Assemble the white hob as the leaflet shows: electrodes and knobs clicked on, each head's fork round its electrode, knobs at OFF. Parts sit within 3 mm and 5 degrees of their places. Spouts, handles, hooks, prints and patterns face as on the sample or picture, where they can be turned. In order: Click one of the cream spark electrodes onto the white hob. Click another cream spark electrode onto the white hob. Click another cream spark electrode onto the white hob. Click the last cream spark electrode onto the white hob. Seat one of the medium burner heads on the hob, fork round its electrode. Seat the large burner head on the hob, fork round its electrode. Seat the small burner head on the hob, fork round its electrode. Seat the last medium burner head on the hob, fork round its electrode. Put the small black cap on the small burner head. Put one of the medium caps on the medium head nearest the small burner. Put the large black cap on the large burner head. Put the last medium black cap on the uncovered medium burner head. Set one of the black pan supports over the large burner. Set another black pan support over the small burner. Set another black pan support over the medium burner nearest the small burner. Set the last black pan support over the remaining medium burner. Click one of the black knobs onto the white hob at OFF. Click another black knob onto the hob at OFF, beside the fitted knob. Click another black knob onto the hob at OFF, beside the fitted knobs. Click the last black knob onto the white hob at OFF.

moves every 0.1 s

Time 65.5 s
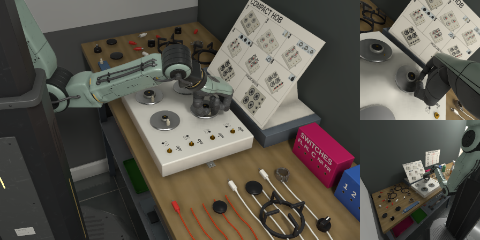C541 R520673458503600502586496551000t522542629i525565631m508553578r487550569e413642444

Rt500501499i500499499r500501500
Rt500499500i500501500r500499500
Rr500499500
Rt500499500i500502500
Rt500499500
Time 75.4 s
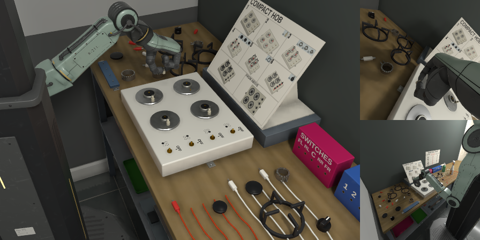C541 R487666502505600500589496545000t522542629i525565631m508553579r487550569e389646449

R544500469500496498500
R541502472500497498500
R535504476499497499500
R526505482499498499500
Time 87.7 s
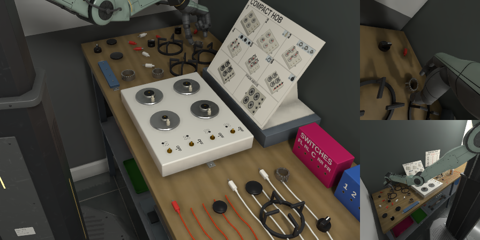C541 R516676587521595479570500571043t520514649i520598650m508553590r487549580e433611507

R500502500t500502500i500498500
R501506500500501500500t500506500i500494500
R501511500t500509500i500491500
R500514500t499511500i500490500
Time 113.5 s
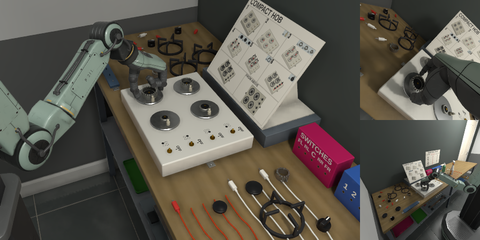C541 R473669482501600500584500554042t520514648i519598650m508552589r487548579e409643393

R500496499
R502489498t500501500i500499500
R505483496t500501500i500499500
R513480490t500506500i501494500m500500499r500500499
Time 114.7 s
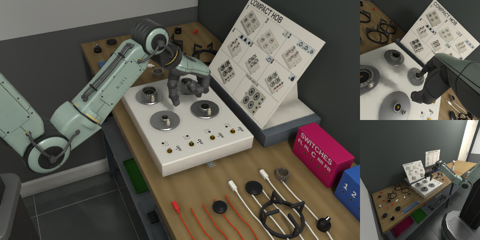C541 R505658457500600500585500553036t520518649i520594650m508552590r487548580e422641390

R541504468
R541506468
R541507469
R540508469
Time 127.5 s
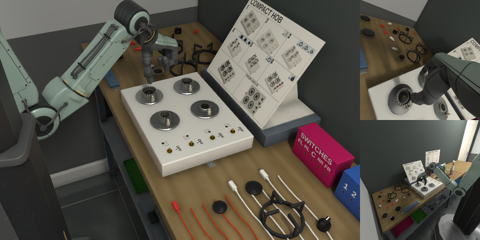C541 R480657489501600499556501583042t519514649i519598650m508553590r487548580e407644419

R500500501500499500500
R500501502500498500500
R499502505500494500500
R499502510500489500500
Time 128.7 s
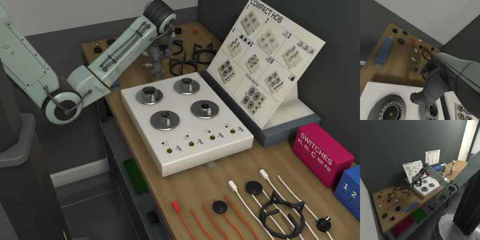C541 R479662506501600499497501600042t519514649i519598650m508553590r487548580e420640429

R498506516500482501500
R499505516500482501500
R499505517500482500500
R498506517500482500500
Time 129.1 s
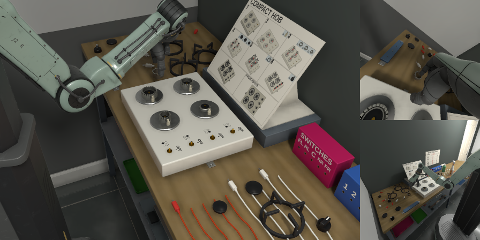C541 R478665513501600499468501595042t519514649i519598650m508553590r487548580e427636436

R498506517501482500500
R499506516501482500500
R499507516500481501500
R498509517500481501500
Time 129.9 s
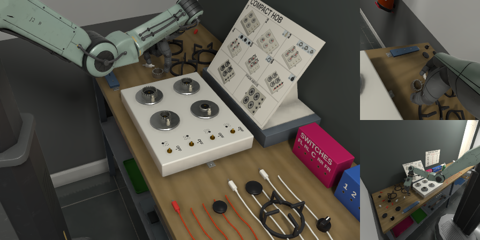C541 R477673528500600499422500562042t519514649i519598650m508553590r487548580e441621453

R499509514501485500500
R499507511501488500500
R499504506500493500500
R500501503500497499500
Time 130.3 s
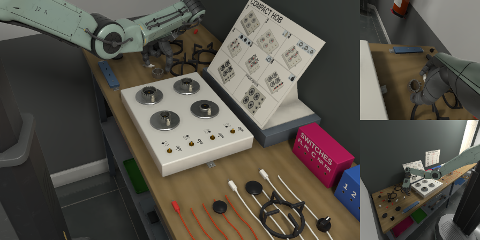C541 R477676532500600500413500549042t519514649i519598650m508553590r487548580e445612461

hold
R500500500500500500500
hold
hold
hold
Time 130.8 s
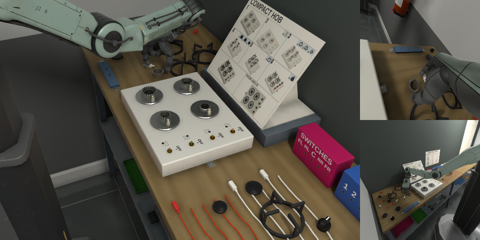C541 R477676532500600500413500549042t519514649i519598650m508553590r487548580e445612462

R499503500t500504500i500497500
R499507500t500508500i500493500
R499511499t500510500i500490500
R499514499t500511500i500489500
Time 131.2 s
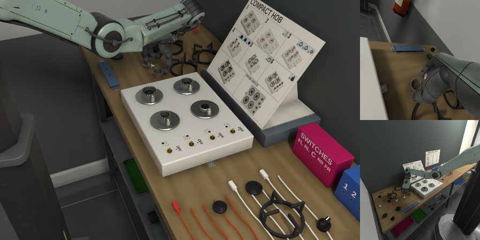C541 R476679532500600500413500549032t519521649i519592650m508553590r487548580e445612462

R500512500t500510500i501489500
R500507500t500509500i501489500
Rt500499500i500498500
Rt501503499i501494498m500500498r500500498
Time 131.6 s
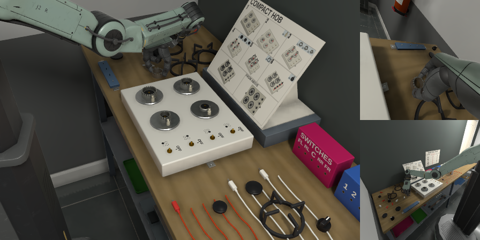C541 R476682532500600500413500549023t519527649i520585651m508553590r487548580e446611462

Rt501509498i501490497m500499496r500500496
Rt501512497i501489497
Rt501514498i501488498m500500496r500500496
Rt501513498m500500496r500500497
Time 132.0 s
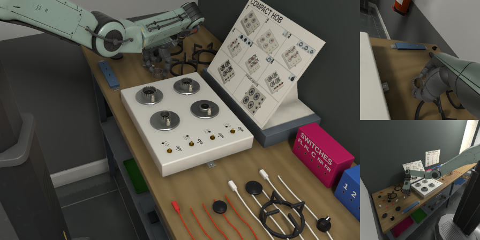C541 R476683532500600500413500549022t519527648i520583650m508552585r487548575e446611462

Rm500500496r500500497
Rm500500496r500501497
hold
Rm500500496r500501497
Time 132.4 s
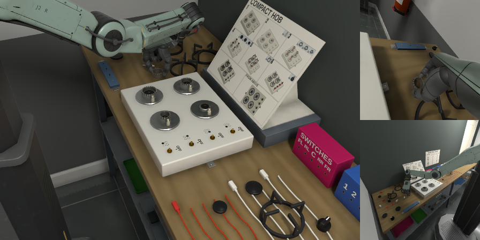C541 R476682532500600500413500549022t519527649i520583650m508552580r487549571e446611462

hold
R500500500m500501497r500501497
R500498500
R500494500
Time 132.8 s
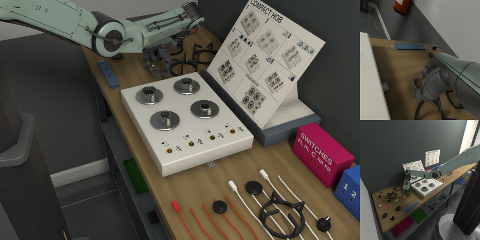C541 R476682532500600500413500549022t519527649i520584650m508553577r487550568e446611462

R501489498500502500500i502487497m500501499r499502499
R503484495500506500500
R505482492500510500500
R506482489500513500500
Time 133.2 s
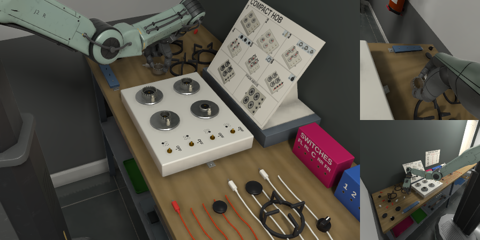C541 R478676530500600500417500556023t519527649i520583650m508554576r486552567e444616458

R508483486500516500500
R509483485500518501500
R509483485500518501500
R509485486500518500500
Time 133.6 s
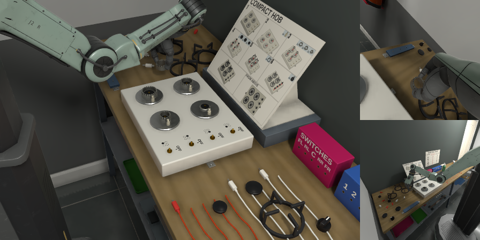C541 R481668524500600500435500576023t519527649i520583650m508554576r486552567e441623449

R508487486500518500500
R508489486499518500500
R509491486499518500500
R510492485500518500500
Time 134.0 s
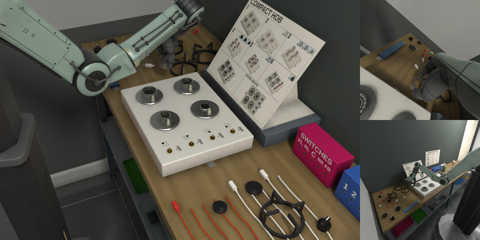C541 R485663518500600500459500591023t519527649i520583650m508554576r486552567e437629442

R509493485500518500500
R509493486500518500500
R509493486500518500500
R508493486500518500500
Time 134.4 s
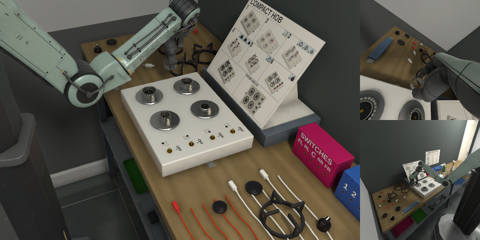C541 R489660511499600500486500599023t519527649i520583650m508554576r486552567e433633436

R509494486499518500500
R508495485499517500500
R509496485500517500500
R509498486500518500500
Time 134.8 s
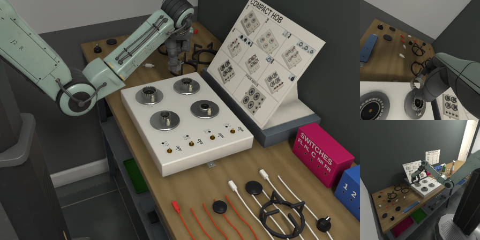C541 R493657504499600500514500599023t519527649i520583650m508554576r486552567e429636432

R509499486500518499500
R508499486499518499500
R508499486499518500500
R508499486500518500500
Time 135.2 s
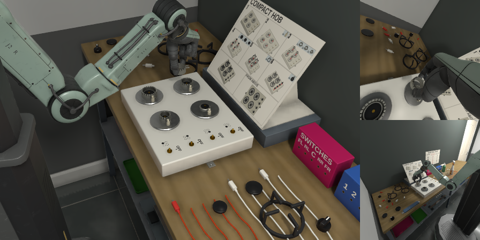C541 R497657498499600500541500591023t519527649i520583650m508554576r486552567e424639428

R509499486500518499500
R509500485499518500500
R509500485499518500500
R509499486500518499500
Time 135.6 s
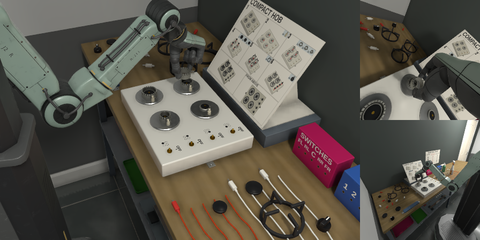C541 R501656491499600500565500576023t519527649i520583650m508554576r486552567e421640426

R508500486500518499500
R508501486499518500500
R509501486499518500500
R509502486499517500500
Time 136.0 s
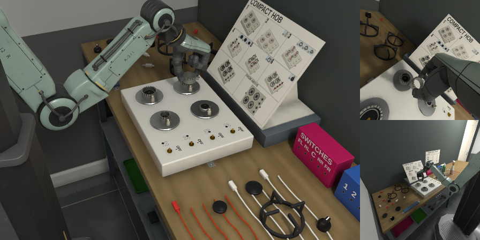C541 R504657486499600500582500558023t519527649i520583650m508554576r486552567e419641425

R509503486500517500500
R508503486500518499500
R508504486499518499500
R508504486499518500500
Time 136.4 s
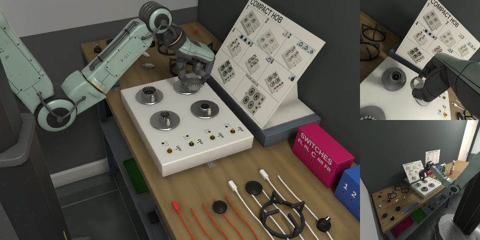C541 R509658478500600500595500530023t519527649i520583650m508554576r486552567e417642424

R509504486499518500500
R509504486499518500500
R509503485500518500500
R509503485500518500500
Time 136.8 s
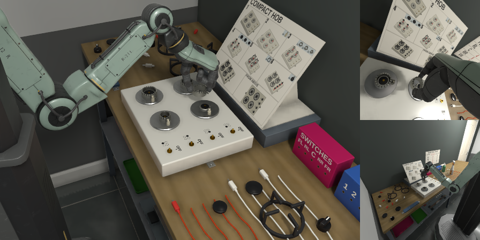C541 R513660472499600501600501502023t519527649i520583650m508554576r486552567e418641425

R508504486499517500500
R507503489499515499500
R506502491499512499500
R503501495500507500500
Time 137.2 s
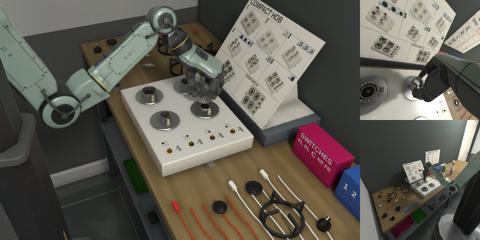C541 R516661467500600500598500479023t519527649i520583650m508554576r486552567e420640426

R501501498500503500500
hold
hold
hold
R500500499
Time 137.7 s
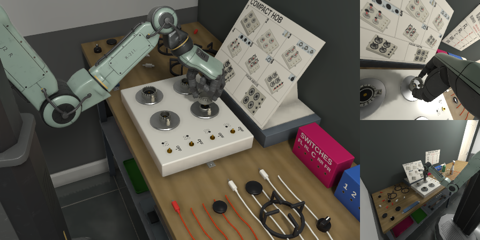C541 R516662466500600500597500476023t519527649i520583650m508554576r486552567e420640426

hold
hold
hold
R500503499500501500500
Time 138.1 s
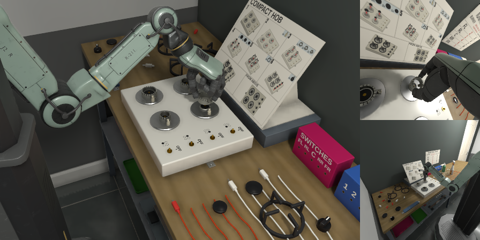C541 R516662466500600500597500476023t519527649i520583650m508554576r486552567e420640426

R500506498
R500511498
R500513499
R500512500
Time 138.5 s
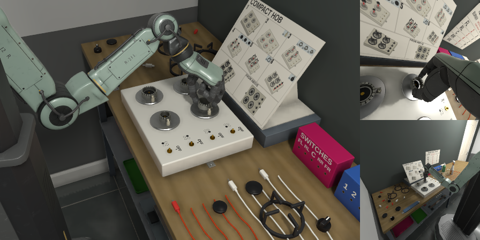C541 R516667465500600500597500475023t519527649i520583650m508554576r486552567e419641425

R500509500
R500505500
R500502500
hold
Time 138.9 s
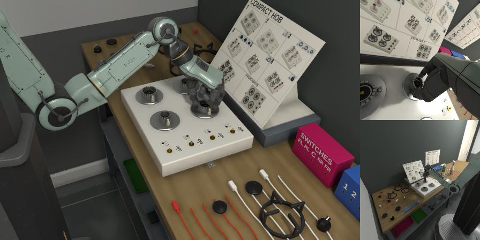C541 R516669465500600500597500475023t519527649i520583650m508554576r486552567e418641425

hold
Rt501510498i501491498
Rt500503500i500497500
Rt500499500i500501500
hold
Rt500499500
Ri500501500
Rt500497500i500503500
Rt500493500i500508500m500499504r500498503
Rm500499507r501497507
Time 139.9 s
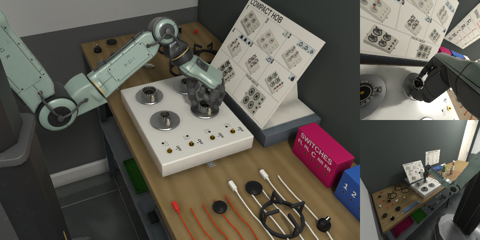C541 R516669465500600500597500475028t519523649i520587650m508554576r486552567e418641425

Rt500497500m500500507r501497508
Rm500500507r501498508
Rm500500506
Rm500499505r500500504
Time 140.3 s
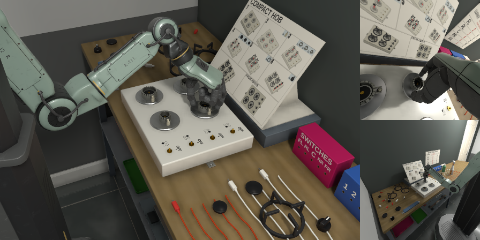C541 R516669465500600500597500475035t519519649i520593650m508553586r487548578e418641425

hold
Rm500500502
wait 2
R500499500
R500497499
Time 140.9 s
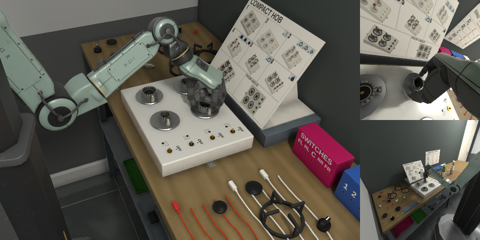C541 R516669465500600500597500475035t519519649i520593650m508553590r487548580e418641425

R500491496500501500500
R500486490500502500500
R501485479500504500500
R502487467499506500500
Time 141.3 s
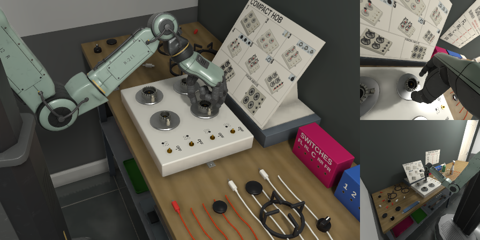C541 R517664460500600500596500472035t519519649i520593650m508553590r487548580e418641424

R503493457499508500500
R504498452500509499500
R504500450500510499500
R504501449499510500500
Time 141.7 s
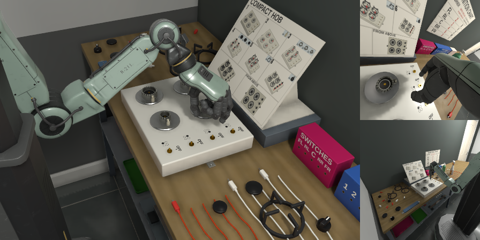C541 R518662439501600500591499459035t519519649i520593650m508553590r487548580e416643418

R504502449499509500500
R504504449499509500500
R503506450499510500500
R503509451499509499500
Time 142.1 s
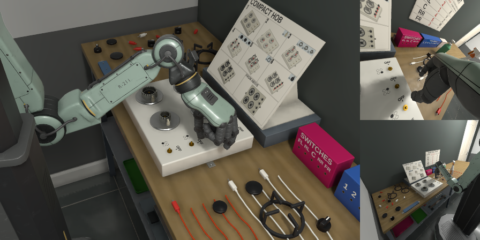C541 R519663419501600500585499448035t519519649i520593650m508553590r487548580e415643413

R504513452499509499500
R504517453499509499500
R503521454499509500500
R503522457499508500500
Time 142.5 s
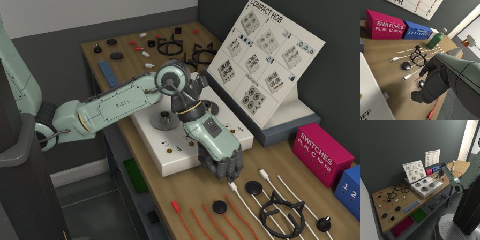C541 R520670398501600500578499437035t519519649i520593650m508553590r487548580e413644409

R503519464499507499500
R502515472499505499500
R501510484499503500500
R501504493499502500500
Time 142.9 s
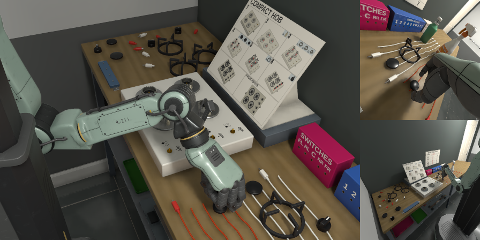C541 R521678383501600499571499430035t519519649i520593650m508553590r487548580e413644406

hold
R500500500
hold
hold
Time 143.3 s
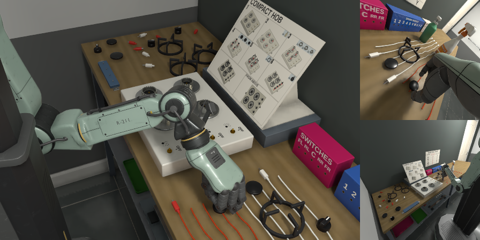C541 R521678382501600498570498429035t519519649i520593650m508553590r487548580e413644406

R500500500
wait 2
R500504500t500504500i500496500
R500509500t500507500i500493500
R500513500t500510500i500490500
R500514500500499499500t500511500i501489500
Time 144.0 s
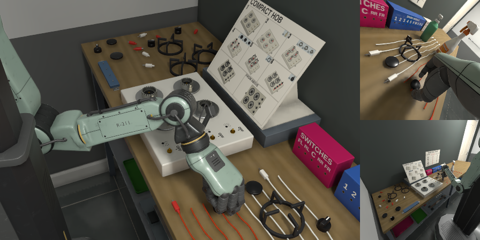C541 R521680382501600498571498429028t519524649i520588650m508553590r487548580e413644406

R500509500t500511500i501489500
R500503500t500510500i500494500
Rt500502499i500497499
Rt501505498i501494498m500500497r500500498
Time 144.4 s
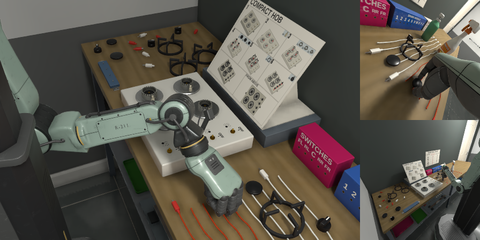C541 R521683382502600499571498430017t519530650i520581651m508553590r487548580e412644406

Rt501508497i501490497m500499496r500500496
Ri501492498
Rt501510498i501491498m500500496r500500496
Rm500500496r500500497
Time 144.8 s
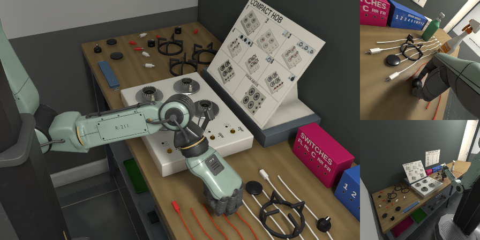C541 R521683382502600499571498430017t519529649i520579650m508552585r487548575e412644406

Rm500500496r500500497
Rm500500496r500501497
hold
Rm500500496r500501497
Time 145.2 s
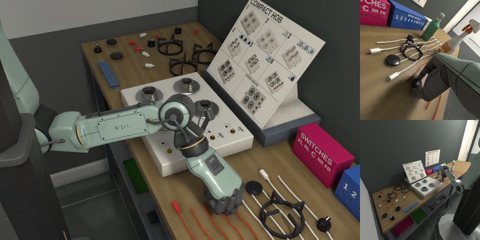C541 R521683382502600499571498430017t519529649i520579650m509552581r487549572e412644406

R500502500
R500501500m500501497r500501497
R500500500
R499495501
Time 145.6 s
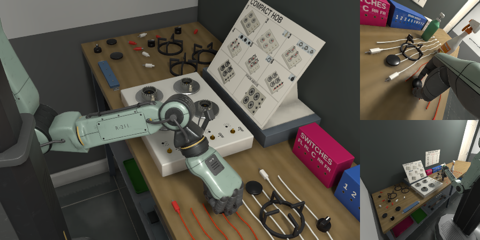C541 R521683382502600499571498430018t519529649i520579650m509553577r487550568e412644406

R498489504t501510498m500501499r499501499
R495482511500498500500
R490477518500496500500
R485476528500494500500
